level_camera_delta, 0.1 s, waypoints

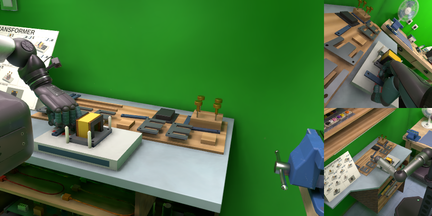R -251 334 680, 0 100 0, 95 0 -32, 15, tips 17 26 107, 17 68 108, 6 44 75, -10 40 67, -22 39 60. Base. Camera 361, 2 34 94, 100 -6 0

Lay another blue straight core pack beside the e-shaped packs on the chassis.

R501500499500500501493t501505500i501495500m500500501r499500500l500500500 B499499500
